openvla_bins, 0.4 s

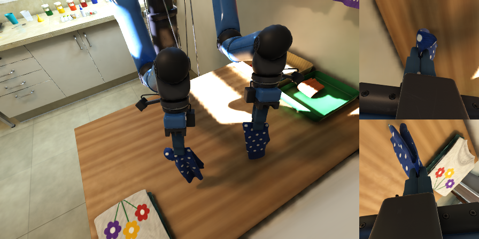R -1 82 464, 7 88 46, -6 47 -88, 4. L 232 15 502, 7 87 49, 5 -50 87, 5. Base. Camera 601, -8 -63 -77

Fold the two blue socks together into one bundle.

128 128 128 128 128 128 0 129 140 143 125 128 128 19 128 128 128
